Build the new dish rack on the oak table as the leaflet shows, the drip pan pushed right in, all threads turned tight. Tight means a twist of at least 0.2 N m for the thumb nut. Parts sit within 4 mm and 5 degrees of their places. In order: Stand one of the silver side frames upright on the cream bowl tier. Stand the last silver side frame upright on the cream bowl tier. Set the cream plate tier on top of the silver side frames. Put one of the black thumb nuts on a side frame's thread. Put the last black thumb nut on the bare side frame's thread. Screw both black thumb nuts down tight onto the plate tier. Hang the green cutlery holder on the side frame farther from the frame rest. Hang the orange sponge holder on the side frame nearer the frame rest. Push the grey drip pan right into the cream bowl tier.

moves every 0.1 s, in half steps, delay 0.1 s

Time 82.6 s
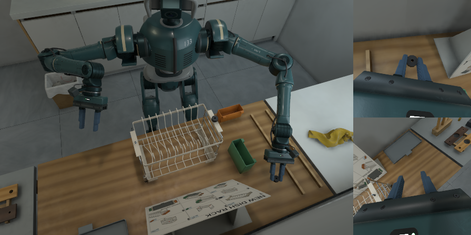C554 R420674359486571431402501521043e369658438 L614724329495566425400500507025e623659439

R472500505500508500500 L434422514500508502500
R490500502 L432426516500508500500
L426430516500508500500
L422430516500508500500
L420436516502508500500
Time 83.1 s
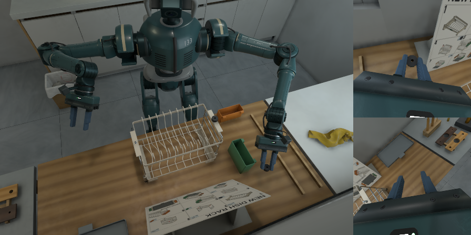C554 R413674360481571432404501527043e367656443 L594701334489566426401499515025e624648443

L416440516500510500500e490470492
L412446518500510500500e488468490
L409452520500510500500e484472484
R500500500 L407456522500510500500e483476480
L405460522500510500500e479476475
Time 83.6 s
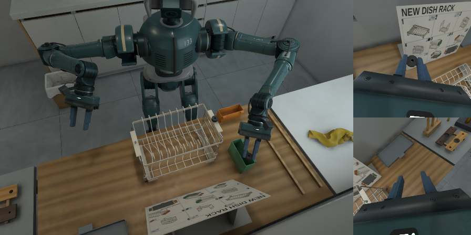C554 R413674360481571432404501527043e367656443 L572687338483566427403500522025e622642441

L401466521500512502500e475476471
L401472521500512502500e471476469
L401476523500512500500e467476467
L399480523500512500500e461478463
L397484523500512500500e457480461
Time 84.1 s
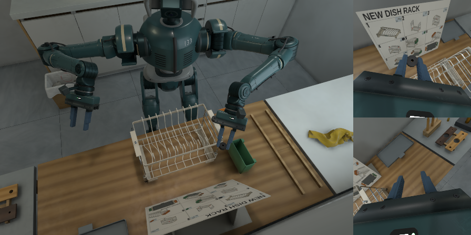C554 R413674360481571432404501527043e367656443 L546678344475566429405499532025e614635433

L397488525500512500500e453480461
L399492525500512500500e451482461
L399494527500512500500e447484461
L399496527500510500500e441486460
L397498527500510502500e435486462
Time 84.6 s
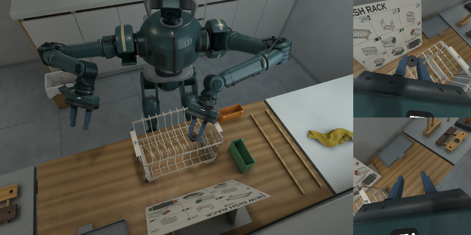C554 R413674360481571432404501527043e367656443 L515675352467566433410499543025e598629420

L397500525500510502500
L399500525500512500500
L399502525500512500500
L399504525500512500500e423494472
L403510520500510500500e423498476
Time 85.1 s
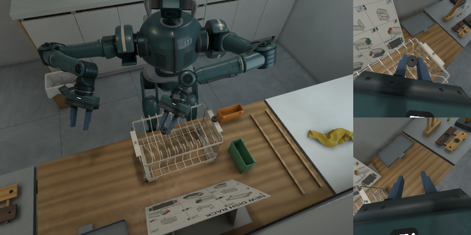C554 R413674360481571432404501527043e367656443 L490674358461566436414499551025e583628413

L414516514500510500500e432504480
L434524502500510502500
L454530493500508502500
L472530489
L486526490
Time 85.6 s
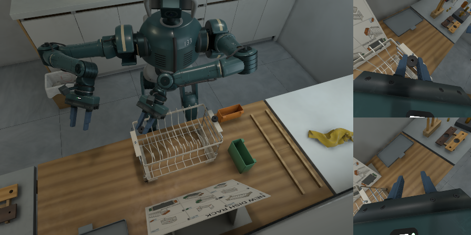C554 R413674360481571432404501527043e367656443 L469681360455566440419498559025e565631407

L496516494
hold
hold
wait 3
L498498500
hold
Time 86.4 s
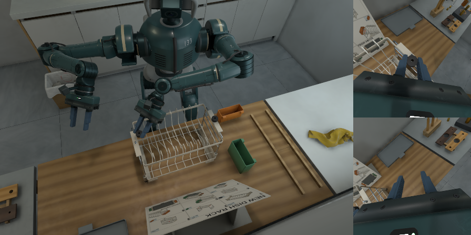C554 R413674360481571432404501527043e367656443 L468683359455566440419498559025e564633406

hold
hold
L500500498
L498500496
L496502494500500498500
L494504492
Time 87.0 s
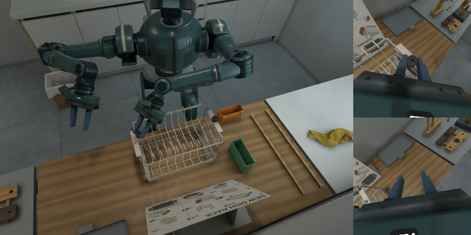C554 R413674360481571432404501527043e367656443 L467683358455567440419499559025e563633406

L494504492
L494502492
L494502492
L494502492
L494502492
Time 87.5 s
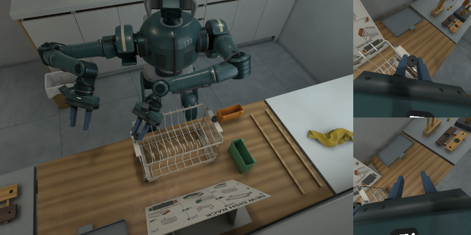C554 R413674360481571432404501527043e367656443 L466684356456567440419499559025e561634405

L496502492
L496504492
L494504492
L494504492
L496506496
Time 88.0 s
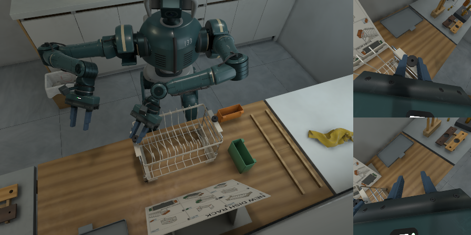C554 R413674360481571432404501527043e367656443 L464685354456567440419499559025e560635405

L498508498
L500510500
L500510500
L500510500
L500510500500500498500
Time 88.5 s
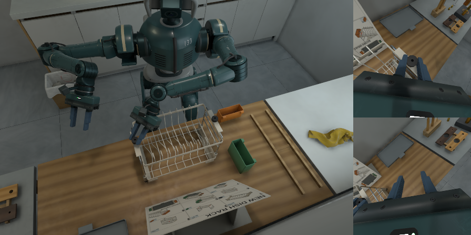C554 R413674360481571432404501527043e367656443 L464687353456567440419499559025e559636405

L500510500
hold
L502502500
hold
L500500500
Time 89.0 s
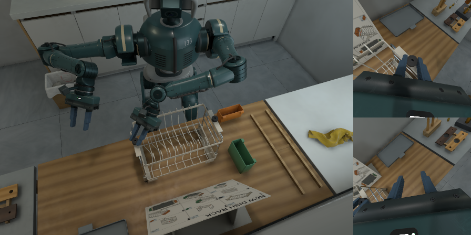C554 R413674360481571432404501527043e367656443 L464689353456567440419500559025e559637404

hold
L500500500500500500519
hold
hold
hold
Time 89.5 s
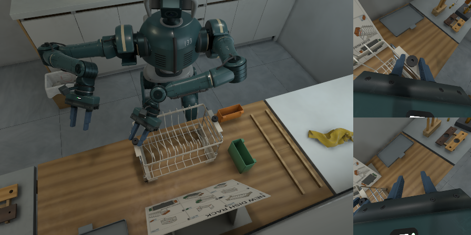C554 R413674360481571432404501527043e367656443 L464689353456567440419500559040e559637404

hold
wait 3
R516502496504490500500 L508488510
R532502495510478498500 L517476522e520474509
R544502493514468498500 L527470529502498498500
R550504491516462498500 L535470531506498496500
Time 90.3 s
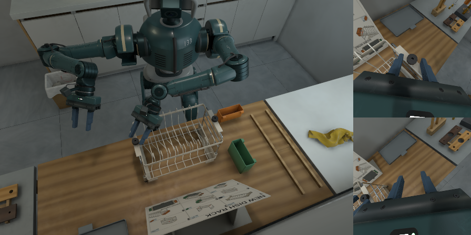C554 R418674360489574434401500517043e368656440 L467685356456567440419500559044e563632406

R550506493516458498500 L543476527510498494500
R546504495516458500500 L555482523514496490500
R542502495516458502500 L569488524516496488500
R538504497518458502500 L583490524520496487500
R536504497518458504500 L595494524522494485500
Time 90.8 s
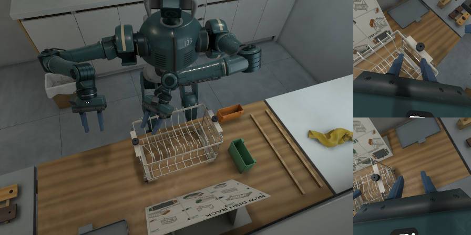C554 R430675358512584446402500478043e371658432 L482680364464577447417499556044e575627410

R534504499516458506500 L601496527524494485500e563484530
R534502499514458508500 L605500529526494483500
R532502499514458508500e523496457 L607500529528494483500
R532504499514458510500 L607500531528492483500
R532504501514458510500 L607500531528492483500
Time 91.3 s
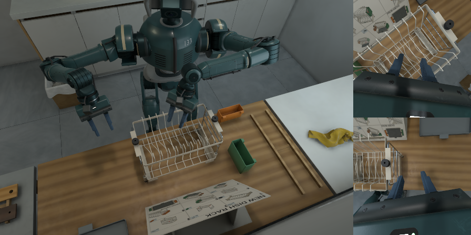C554 R439676358523591465416500445043e376659423 L507679371477590464415499552044e589625417

R532504501514458512500 L607498533528494483500
R532502499512460512500 L607498533528494483500
R534502499510460514500 L603500533528494485500
R536502497510458514500 L595502530526494487500e537502531
R538504497508458514500e541482459 L575510524522494489500e518500516
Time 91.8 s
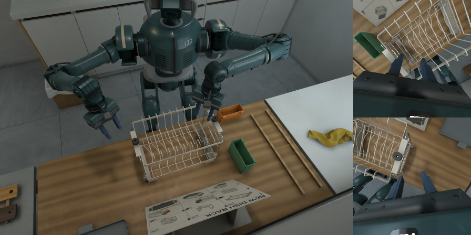C554 R447676358522596485444500417043e385658410 L535679380492599487412499547044e603627426

R540504495506458516500e539468465 L552518515516496490500e506500506
R540504495506458516500e541460467 L528526509510498494500e508510502
R542504495506458516500e543458469 L512526502e506514498
R542508495504460516500e543458473 L504518500e502510496
R536510493500462516500e541468477
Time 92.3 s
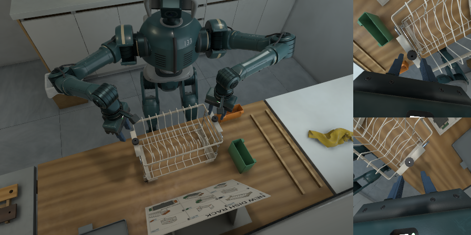C554 R458678356511599498481500402043e397650400 L547684384498600500410498544044e607628429

R526518495500468512500e530486483
R516524498500476510500e520494489
R508528498500486506500e508494496
R502526500e498496502
R500516500
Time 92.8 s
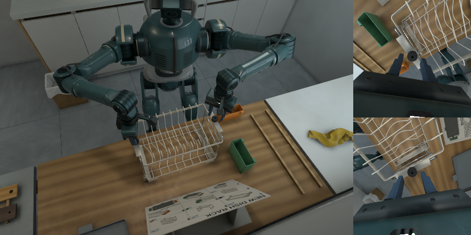C554 R465684355500600500508500400043e404645396 L547685384498600500410499544044e608629429

hold
R500500500
hold
R500500500 L500502500
R500508500 L498510500500500498500
R500518500 L498518502
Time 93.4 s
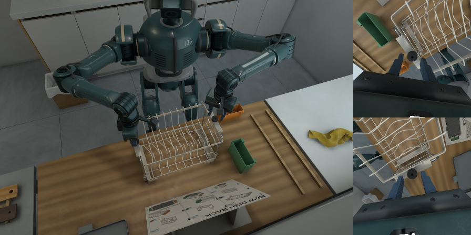C554 R465685355500600500507500400043e403645396 L547685384498600500410499544044e608629429

R498524500 L500524500
R498526500 L502524500
R500524500 L500522502
R500518500 L500518500
R500508500 L500510498
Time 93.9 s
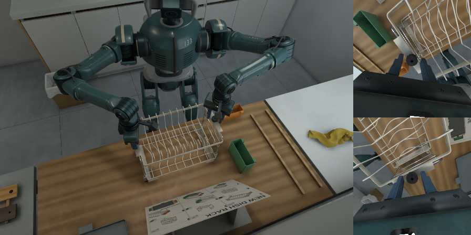C554 R464691355500600500507500400043e403648396 L547691384499600500410499544044e608631428

L500504500
hold
hold
hold
R500500500500498500460 L500500500500500500460
R500500500500500500460 L500500500500500500460
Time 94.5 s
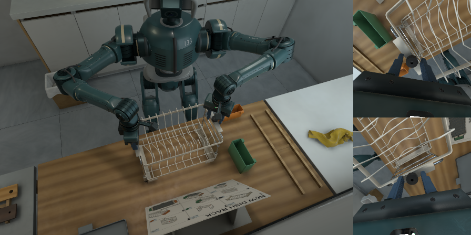C554 R464692355500600500508500400040e402649396 L547692384499600500410499544042e608632427

R500500500500500500460 L500500500500500500460
L500500500500500500467
hold
hold
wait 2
R500502500500544500500 L500498500500542500500
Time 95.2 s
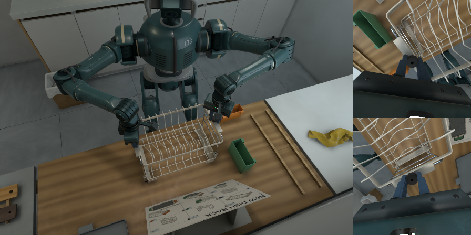C554 R464692355500600500508500400025e402649396 L547692384499600500410499544024e608632427

R500502500500588500500 L500498500500584500500
R500500500500602500500 L500500500500602500500
R500500500500604500500 L500500500500604500500e500510496
R500500500500604500500 L500498500502602500500
R500500500500606500500 L498498500502602500500
